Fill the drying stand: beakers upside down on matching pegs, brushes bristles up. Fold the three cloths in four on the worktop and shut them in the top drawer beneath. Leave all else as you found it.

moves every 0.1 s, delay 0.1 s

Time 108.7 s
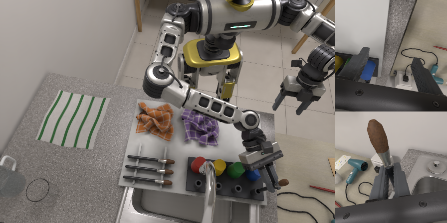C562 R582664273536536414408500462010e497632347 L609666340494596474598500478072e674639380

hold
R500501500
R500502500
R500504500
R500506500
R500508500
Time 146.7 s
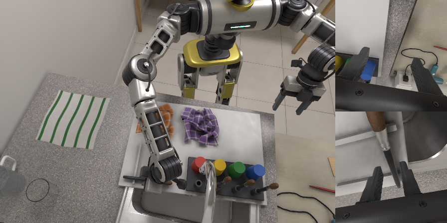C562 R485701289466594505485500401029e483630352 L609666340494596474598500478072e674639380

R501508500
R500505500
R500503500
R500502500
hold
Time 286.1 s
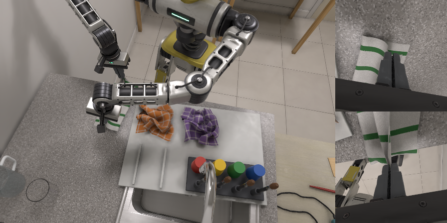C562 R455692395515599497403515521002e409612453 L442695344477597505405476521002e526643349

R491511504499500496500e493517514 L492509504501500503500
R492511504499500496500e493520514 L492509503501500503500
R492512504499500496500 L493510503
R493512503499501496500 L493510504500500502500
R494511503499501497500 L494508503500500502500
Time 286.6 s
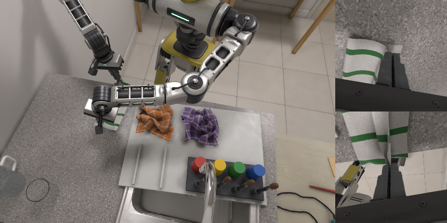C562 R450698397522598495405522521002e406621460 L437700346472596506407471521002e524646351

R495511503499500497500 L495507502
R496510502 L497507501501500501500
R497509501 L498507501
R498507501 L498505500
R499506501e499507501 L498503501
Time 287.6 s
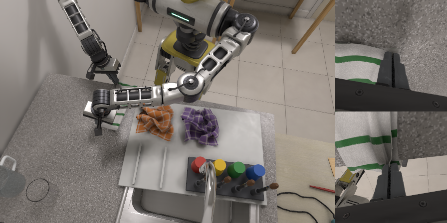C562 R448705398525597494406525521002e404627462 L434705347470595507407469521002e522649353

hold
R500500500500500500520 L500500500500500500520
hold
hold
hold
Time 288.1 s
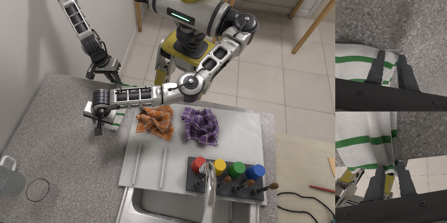C562 R448705398525597494406525521022e404627462 L434705347470595507407469521022e522649353

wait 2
R500498500 L500498500
R499496500 L500496500
R499493500 L500493500
R499490501 L500490500
R499487502500498500500 L502486500499500499500
R500485502500497501504 L505484500499500497505
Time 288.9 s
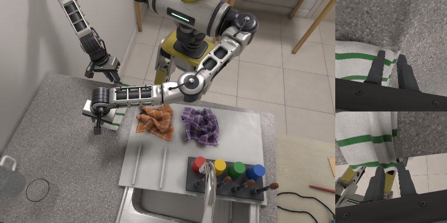C562 R447702399525597495406525521022e404626464 L434702347470595507407469521022e522646352

R502486505500494503500 L509482500499500495500
R504486507500491505503 L512480501498500494508
R505486508500488506500 L515479501497500492500
R506486509500487507504 L517478501497500490504
R506487510501486507500 L518477501498500490500
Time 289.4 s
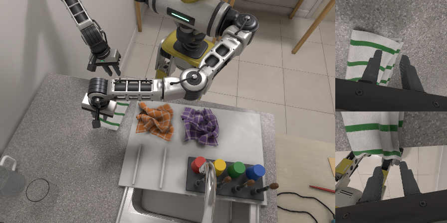C562 R449694402518598497402518505033e405622465 L440691347481598504404481522036e523639351

R506487510501486507504 L518477502498500490503
R507486509500486507500 L517480501498500491500e497481502
R507486509500487506500e503488498 L513483501498500492500e498484503
R506488508500488506500 L510487501498500494500
R504490507500490505503 L506492501499500496500
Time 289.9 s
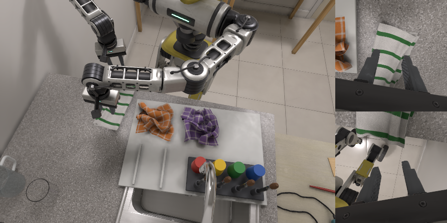C562 R452686407505600500402505480037e406616463 L449680349498600500402498522038e522631352

R503493505501492504500 L503498500
R502495503500495502500
R502498501500498501500
hold
R500500500
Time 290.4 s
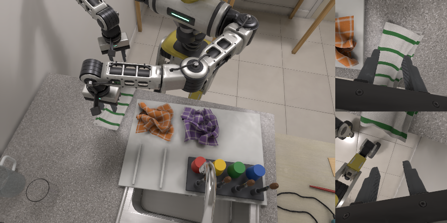C562 R453684409500600500405500470040e407614463 L450679349500600500402500522038e522631352

hold
L500500500
R500501500499498499500 L503499499
R499501499498496499500 L507499497
R499503499495494498500 L512499495
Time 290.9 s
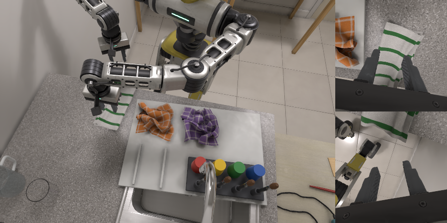C562 R453684409501600499406500467040e407615464 L451679348500600500402500522038e523631351

R498504499493491497500 L517499494
R498505499492489497500 L521499493
R498505498490487497500 L524498492500500500497
R498505498490486496500 L525498491
R498505499490486496500 L525498491
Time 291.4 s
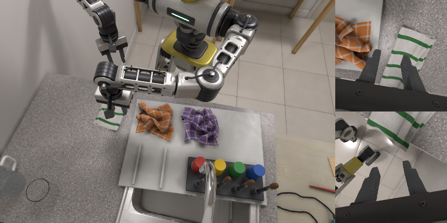C562 R452686408510598484415500448040e405623476 L463678345500600500402500522035e535631342

R498505498490487496500 L525498491
R498505498490487496500 L525498491500500500496e525498487
R498505498490487496500 L525498491e525497488
R498505499490486496503 L525498491
R498505499490486496500 L522499492
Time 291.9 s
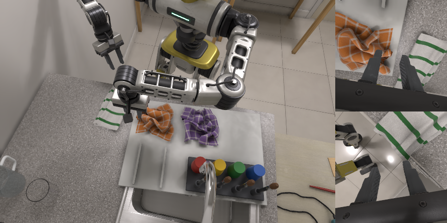C562 R451689408524592470430495428043e407630489 L477677341499600499402499522031e549631336

R498505499490486496500 L519499493
R498504499489486496500 L514499495
R499504500490486496500 L509499497
R499505500490486496500
R498505500490486496500
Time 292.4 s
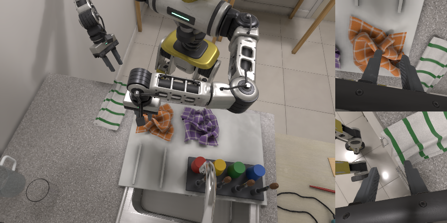C562 R450692407541583462450485414043e410635497 L484676339500600500402500522031e555631334

R498504500490487496500
R499504500490486496500
R499504500490486496500
R499505500489487496500
R499506501488488498500
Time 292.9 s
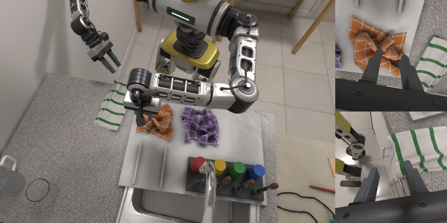C562 R449694407557571460471472409043e411637499 L484676339500600500402500522031e555631334

R500508501487490500500
R502511501486494502500
R504514501485496503500
R505516501484498504500
R505516501485499504500
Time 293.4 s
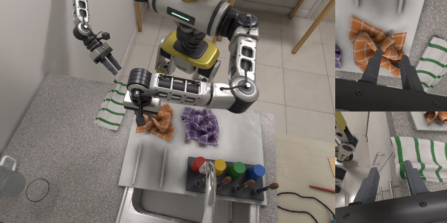C562 R451701408561560448481448417043e413638502 L484676339500600500402500522031e555631334

R503510502490500503500
R501503501
hold
hold
hold
hold
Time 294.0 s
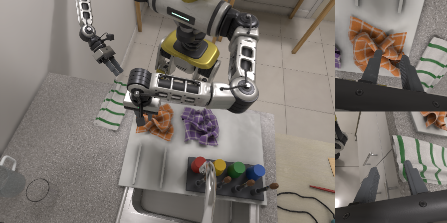C562 R451703408560557443483440422043e413639503 L484676339500600500402500522031e555631334

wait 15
Re501502501
Re501502501
Re501501501
Re500500500
Re500500500
R500500500500500500503e500500500
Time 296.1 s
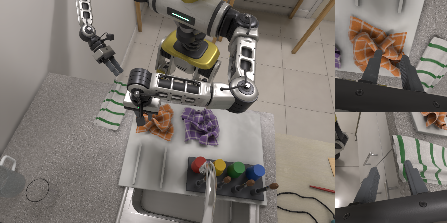C562 R451703408560557443483440422043e414639503 L484676339500600500402500522031e555631334

R501504500495500501500e501501501
R504511501488500503500e501501501
R504513502488500503500e500501500
R502509501492500503500e499501499
R502506500494500502500e497499497
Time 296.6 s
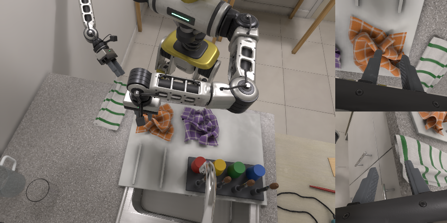C562 R453707408558550435485429432046e414640503 L484676339500600500402500522031e555631334

R503505500495499501500e499502498
R502505500495500501500e499502498
R501505501495500502500
R501504501495500502500e500499500 Le499496500
R501503501496500501500
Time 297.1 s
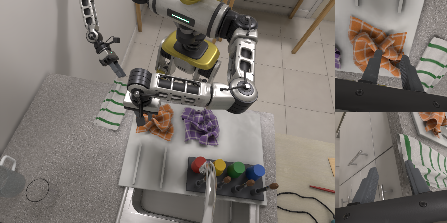C562 R454710409557546432487423438046e414643504 L484676339500600500402500522031e555632335

Le500496499
hold
hold
hold
hold
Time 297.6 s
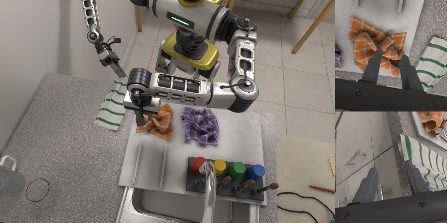C562 R454710409557543430487421440046e415645506 L484676339500600500402500522031e555631335

R500499499501500500503
R500498497501500500510
R501497494
R501497492
R502497493
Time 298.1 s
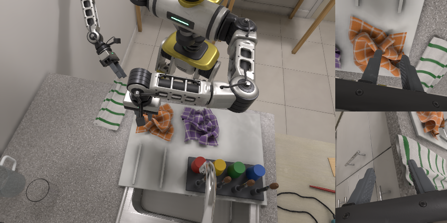C562 R454709407557544431487422439056e414645504 L484676339500600500402500522031e555631335

R501498494
R501499494
R501500494
R501500493e496500492
R502500488
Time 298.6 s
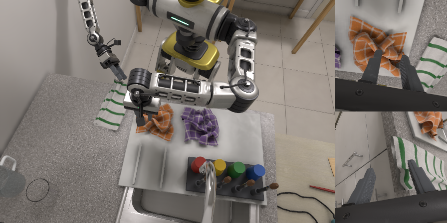C562 R455709403557544431487422439056e412644500 L484676339500600500402500522031e555631335

R504501483499500500497e493508486 Le500500499
R504501481e493508485
R504500480e493509483
R503499485500500500494e495506488
R502498492500500500484
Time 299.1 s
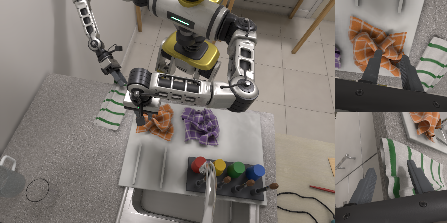C562 R457709394557544431487421440047e408647492 L484676339500600500402500522031e555631335

R502497498
R501496501500500500489
R501497503
R501497503500500500491
R501498503
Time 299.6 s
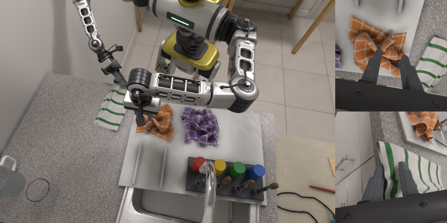C562 R458707395557544431487421440017e409647492 L484676339500600500402500522031e555631335

R501499503500500500492
R501500504
R501500504500500500495
hold
R500499502
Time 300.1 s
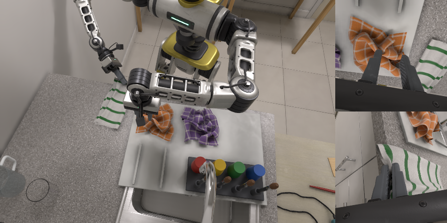C562 R458707396557544430487421440006e409646494 L484676339500600500402500522031e555631335

hold
hold
R501500500
hold
hold
hold
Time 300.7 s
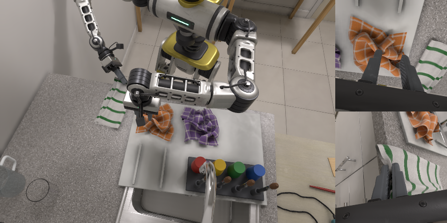C562 R459707397557544430487421440006e409646495 L484676339500600500402500522031e555631335

R500499500501500500500
R499497499
R499493499502500499500
R499490498504500498500
R499488498505500499500
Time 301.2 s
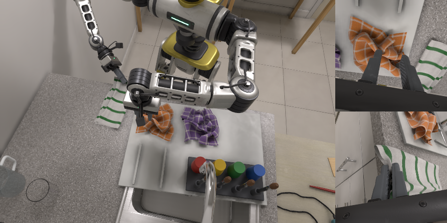C562 R458704396558545432486424437006e409645495 L484676339500600500402500522031e555631335

R499486497506500498500
R499485495507500497500
R498485494509500497500
R497485492510500497500
R496485490511501496500
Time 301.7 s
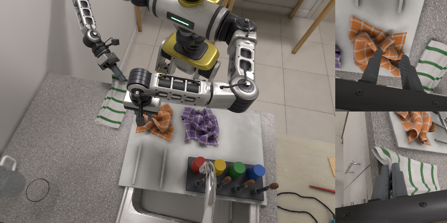C562 R457696393560553439483434426006e408642492 L484676339500600500402500522031e555631335

R496485488512501495500
R496485488513500495500
R496486487513500495500
R495489485513500495500
R494491483514500495500
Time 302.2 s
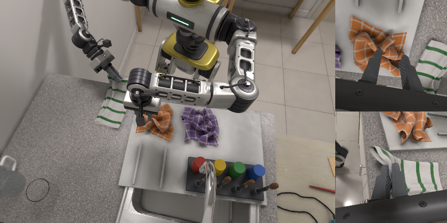C562 R455688386564561453478456413006e405637480 L484676339500600500402500522031e555631335

R493493482514500495500
R493493481514500495500
R493494481514500495500
R493495481514500496500
R493496481513500496500
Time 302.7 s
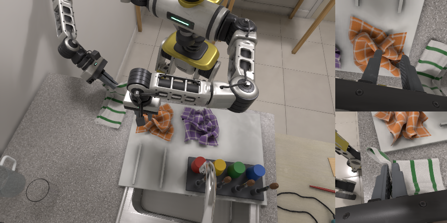C562 R452685376569567471476483404006e404632461 L484676339500600500402500522031e555631335

R494499481512500496500
R494502482512501496500
R493503482511501496500
R493504482510500496500
R494506482509500497500
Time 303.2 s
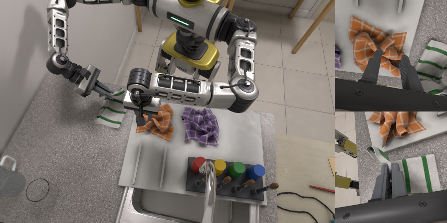C562 R449685366573566486476506403006e408632444 L484676339500600500402500522031e555631335

R494507483509500497500
R495507485507500497500
R496509487506500498500
R496510488504500499500
R496510489503500499490
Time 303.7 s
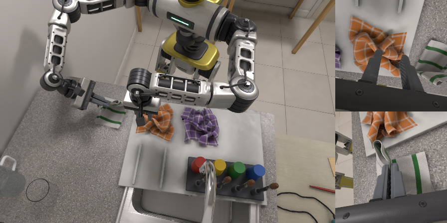C562 R447690358576565495476520405003e413637430 L484676339500600500402500522031e555631335

R496511490503500499500
R496511491503501499500
R497511491503501500500
R497510492502500500500
R498510494502500500500
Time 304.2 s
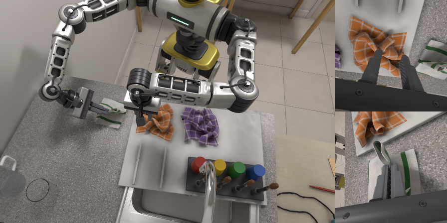C562 R445696352577564498476525406003e418642422 L484676339500600500402500522031e555631335

R499509496
R499508497
R499508498
R499509498
R499509498
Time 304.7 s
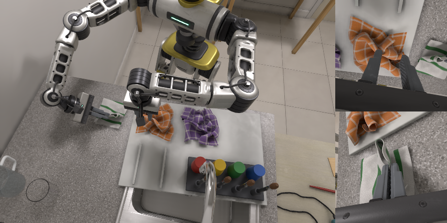C562 R445700351577564498476526406003e421645419 L484676339500600500402500522031e555631335

R499508498
R499506498
R500505498
R500503499
hold
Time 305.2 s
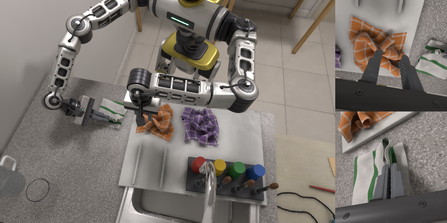C562 R445703350577564498476526406003e422648417 L484676339500600500402500522031e555631335

R499500500500500499500
hold
hold
R501500500
hold
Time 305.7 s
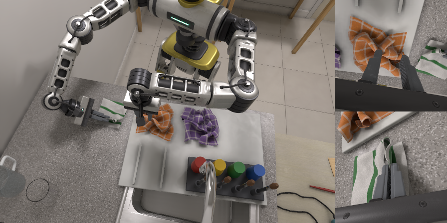C562 R444704350577563498476526406003e423648417 L484676339500600500402500522031e555631335

R500500499500499501510
R499500498499499502504
R499500497499499503500
R498501496498499504497
R499501494497498505515
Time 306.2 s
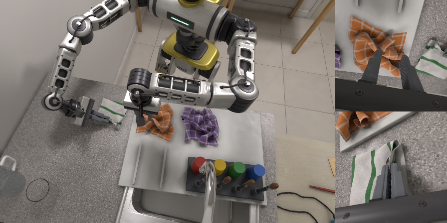C562 R444704348575567498477523405006e423647416 L484676339500600500402500522031e555631335

R499501494496498506500
R498501494496498506506
R497501493496498506500
R497501492495499506503
R497500491494500507500
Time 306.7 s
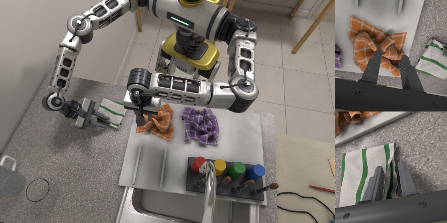C562 R443704345567574494478512403028e424645415 L484676339500600500402500522031e555631335

R497499491494499507503e499491502
R497497490494499506500e500489500
R498494491495500504506
R498491493497500502500
R498488495499500502505
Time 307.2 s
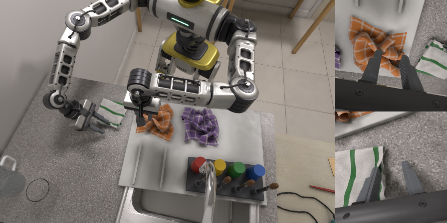C562 R442702340560579487478501402037e424641415 L484676339500600500402500522031e555631335

R498487499501500504500
R500488505502500508506
R501491510503500511500
R501492513503500513505
R501493515504500513500
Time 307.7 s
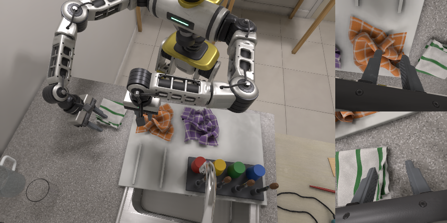C562 R442696343547588490478500402053e422630419 L484676339500600500402500522031e555631335

R501493516504500513505
R501493515504500513500
R501493512503500512500
R501495508502500508500
R501497505502500504500
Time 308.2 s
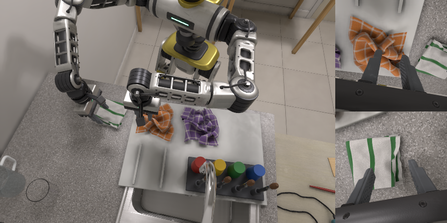C562 R442693350527596494478500402058e422619422 L484676339500600500402500522031e555631335

R500499502
R500500500500500501503
hold
hold
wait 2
R500503503501500501500
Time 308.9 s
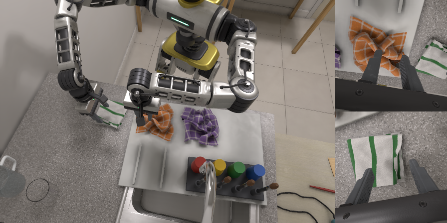C562 R442692350525597494478500402061e423618422 L484676339500600500402500522031e555631335

R501506506501501503497
R502509510502502506500e497499503
R502512513503503509500e496501504
R503514516503504510500e497501503
R503515516503504510500e499500501
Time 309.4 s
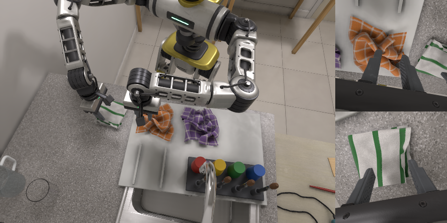C562 R443698356512599497474500404058e421618424 L484676339500600500402500522031e555631335

R502514513503503510500e502499498
R502514511503502508500e502502496
R501512506502502504500e499507497
R500509500501501502500e498509498
R498506496
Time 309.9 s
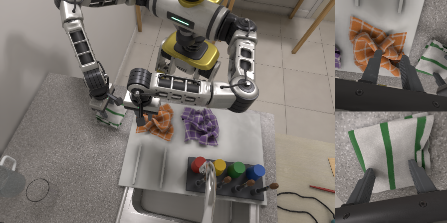C562 R443705361500600500470500405058e421620423 L484676339500600500402500522031e555631335

R498505494
R497503492
R497502492500500500497
R498503493500500500496
R498503495
